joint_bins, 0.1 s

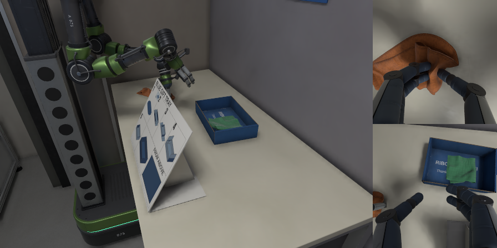R joints 15 -12 123 44 -99 66, 462 -224 201, 50 0 -87, 16 -98 9, 42, tips 0 -30 145, 12 29 147, -12 29 146. L joints -31 -1 88 20 -71 127, 404 19 24, -5 25 -97, 18 -95 -25, 12, tips 0 13 142, 12 -16 144, -12 -17 145. Torso joints 747. Base. Camera 156 -1223 625, 24 81 -53, 95 -30 -4

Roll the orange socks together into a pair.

128 128 128 128 128 128 87 128 128 128 128 128 128 128 128 128 126 129 127 124 126 131 0 128 128 128 128 129 128 128 129 128 128 128 128 128
